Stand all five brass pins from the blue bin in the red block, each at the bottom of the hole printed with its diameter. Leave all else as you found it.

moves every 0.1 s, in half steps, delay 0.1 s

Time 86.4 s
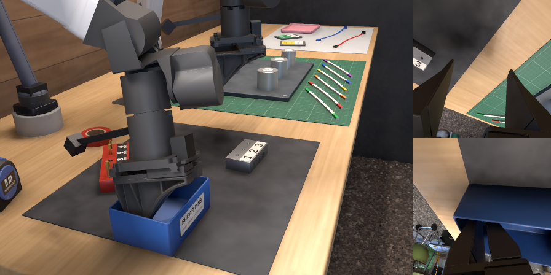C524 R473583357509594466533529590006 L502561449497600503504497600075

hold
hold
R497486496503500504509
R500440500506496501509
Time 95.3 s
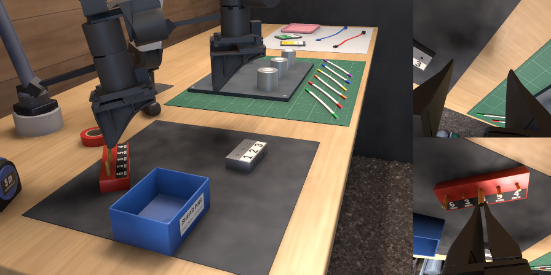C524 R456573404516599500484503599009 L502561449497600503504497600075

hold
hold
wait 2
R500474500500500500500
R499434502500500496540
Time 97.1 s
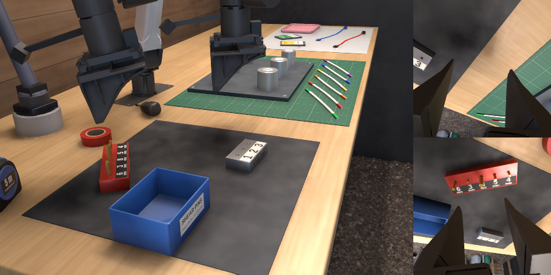C524 R454559404517599500484503599059 L502561449497600503504497600075

hold
hold
hold
hold
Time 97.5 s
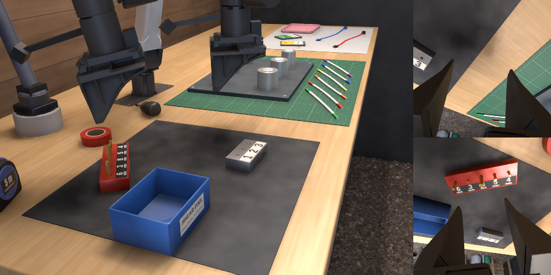C524 R454559404517599500484503599059 L502561449497600503504497600075

done
